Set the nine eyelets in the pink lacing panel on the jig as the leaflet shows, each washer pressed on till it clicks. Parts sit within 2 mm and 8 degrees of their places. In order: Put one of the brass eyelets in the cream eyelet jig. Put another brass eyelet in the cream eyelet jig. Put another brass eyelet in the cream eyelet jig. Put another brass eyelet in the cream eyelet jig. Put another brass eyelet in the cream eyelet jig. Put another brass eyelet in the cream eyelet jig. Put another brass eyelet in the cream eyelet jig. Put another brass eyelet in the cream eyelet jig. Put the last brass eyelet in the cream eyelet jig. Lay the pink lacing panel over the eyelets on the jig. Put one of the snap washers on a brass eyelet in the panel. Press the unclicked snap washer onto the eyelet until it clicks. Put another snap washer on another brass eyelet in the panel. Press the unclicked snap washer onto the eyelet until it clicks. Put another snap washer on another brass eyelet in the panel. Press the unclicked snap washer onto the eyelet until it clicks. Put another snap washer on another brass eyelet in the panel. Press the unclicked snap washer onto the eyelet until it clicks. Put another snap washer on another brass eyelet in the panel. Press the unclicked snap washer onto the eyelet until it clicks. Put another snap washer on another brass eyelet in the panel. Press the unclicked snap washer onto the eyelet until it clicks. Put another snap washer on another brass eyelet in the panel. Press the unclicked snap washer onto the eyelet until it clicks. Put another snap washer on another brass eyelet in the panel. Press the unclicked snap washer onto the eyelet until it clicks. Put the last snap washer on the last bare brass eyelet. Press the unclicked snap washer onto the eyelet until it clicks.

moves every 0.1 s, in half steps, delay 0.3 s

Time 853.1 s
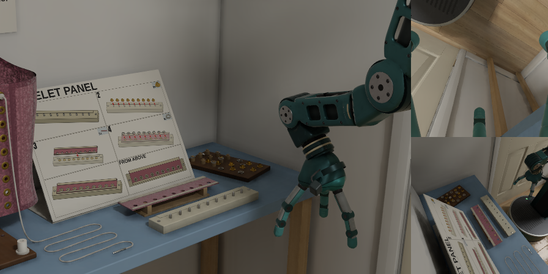C519 R559658565500600500433500575148t500416653i573542653m427542653e580575527

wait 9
R497498503500498502500
R478486519504488509500t500506500i495497500m505497500
R456472539508474517500t500512500i490494500m510494500
R432454554512458524500t500511500i490494500m510494500
R416440562515446529500t500509500i491495500m509495500
R412428563519440529500t500506500i491495500m509495500
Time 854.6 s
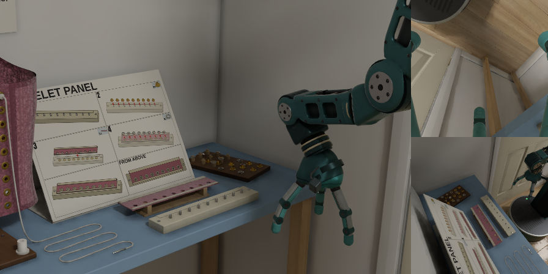C519 R554656569494600503427494568139t500422653i568539653m432539653e580574528

R414424556518438527500t500505500i491495500m509495500
R418420547519436522500t500505500i491495500m509495500
R426420537519434518500t500507500i491495500m509495500
R433420530519432512500t500508500i491495500m509495500
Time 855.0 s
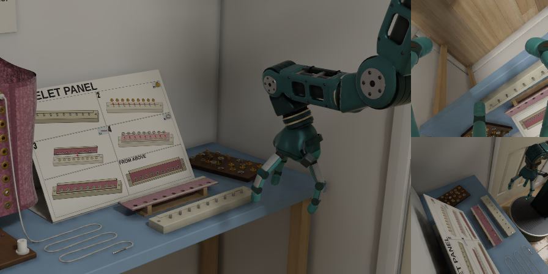C519 R536642581472596507410472532115t500432653i556532653m444532653e576573531

R442422524518432508500t500508500i490494500m510494500
R448426516519432504500t500508500i490494500m510494500
R458430512518432498500t500508500i490494495m510494495
R465436508517432494500t500508500i490494490m510494490
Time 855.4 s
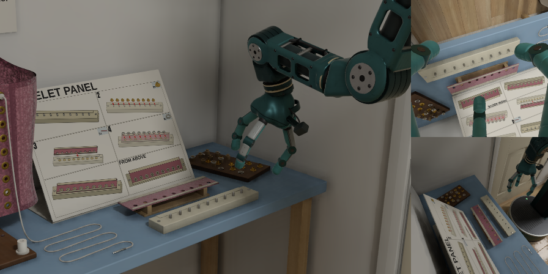C519 R521625588461592503409462483093t500441653i545526653m454526653e571571534

R473440506518434490500t500508500i490494486m510494486
R481446504517434484500t500511494i490494488m510494488
R487448505515434478500t500512490i491495493m509495493
R492452508517436474500t500512487i491495497m509495497
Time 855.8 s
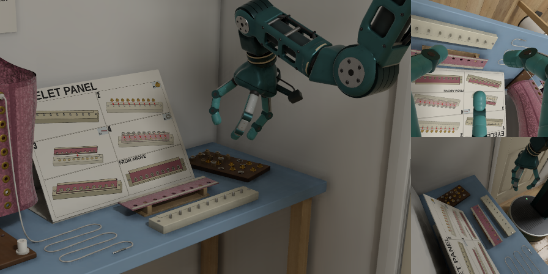C519 R514611589465593496428470438065t500451653i532518644m468518644e567569536

R498454509516436472500t500512489i491495499m509495499
R500454510516438470500t500510493i489494500m511494500
R503456512515444468500t500507497i494496500m506496500
R504472509510466479500t500505499i495497500m505497500
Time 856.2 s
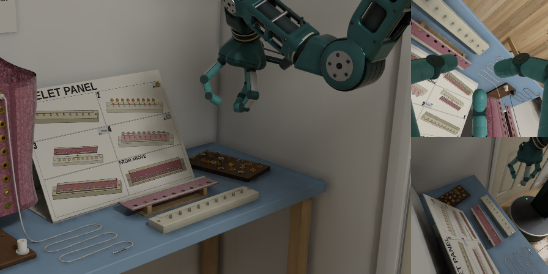C519 R513601591484599495460489409038t500467640i521512637m479512637e561567537

R503490503504488491500t500505500i497498500m503498500
Rt500505500i498499500
R500500500500500500500t500507500
Rt500506500
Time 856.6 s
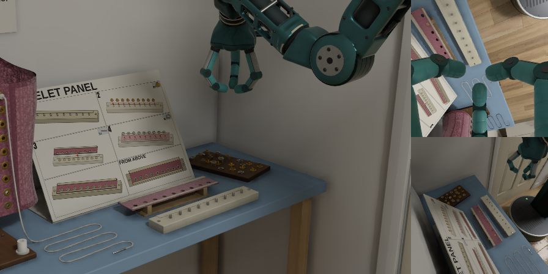C519 R514595593500600500485500401021t500475637i514508637m486508637e558565538

Rt500506500 B502500498
Rt500500499i499499499m501500499 B510500492
Rt500502498i496498497m503498497 B522500482
Rt500500499i499500500m500500499 B536499470
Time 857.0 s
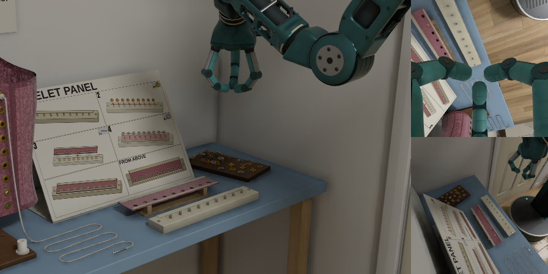C519 R514595593500600500485500401015t500482637i513507637m487507637e557565538

R496506509t500503499i498499498m502499498 B547498460
Rt500504499i496498498m504497498 B556498453
R498504509t500506498i494496496m507496496 B563497449
Rt500501502i502501502m498501502 B567497445
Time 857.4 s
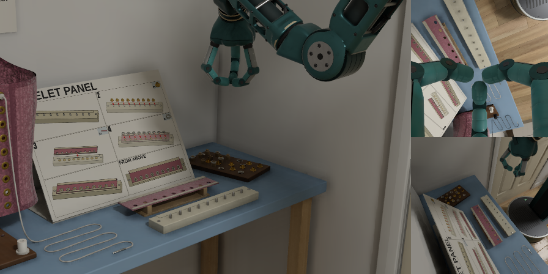C519 R513595609500600501477501403011t500484635i511506636m489506635e553565552

B566497445
Rm495503503 B563497448
B557497452
Rt500499500 B549498460
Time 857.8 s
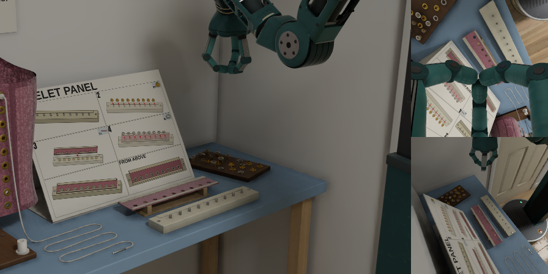C519 R515595644500600500463500407007t500487636i510506635m490506635e545565580

B538499471
B525499481
B512499490
R500496490
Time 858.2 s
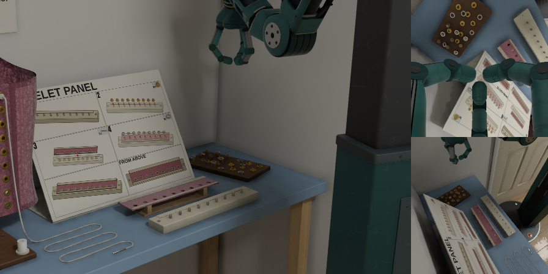C519 R520596670500600499452500412011t500486637i512507636m488507636e543565603

hold
hold
R500500502
hold
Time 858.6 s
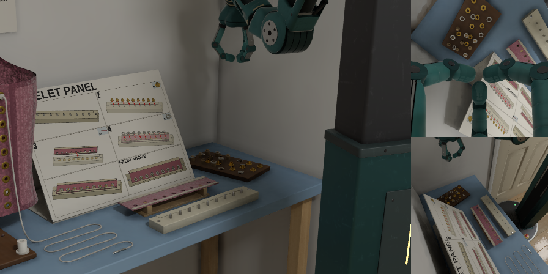C519 R521595673500600500450500413011t500486637i512507636m488507636e542565606

hold
hold
hold
B500500500
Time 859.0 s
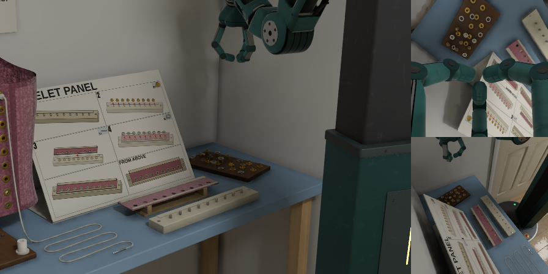C519 R521595673500600500450500413011t500486637i512507636m488507636e542565606

R500504500
R500514502e500514500
R500526502e500526500
R500536500e500538500
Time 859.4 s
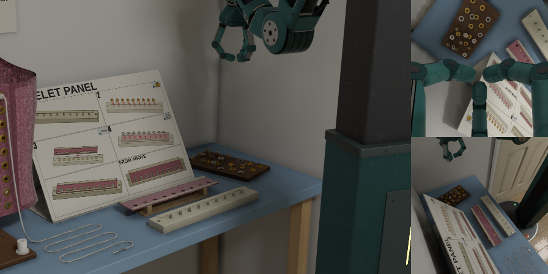C519 R521595673500600500450500413011t500486637i512507636m488507636e542565606

R500542500e500542500
R500552498e502546498
R500552500e502546498
R500550500e502546498
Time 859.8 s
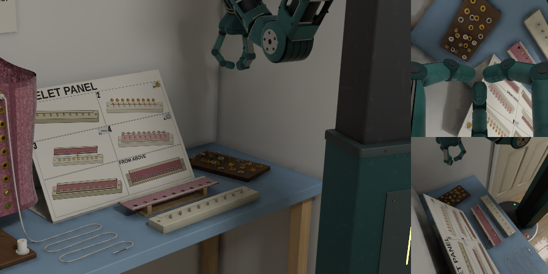C519 R521602673500600500450500413011t500486637i512507636m488507636e542572606

R500544500e500544500
R500544500e500544500
R500544500e500544500
R500542500e500544500
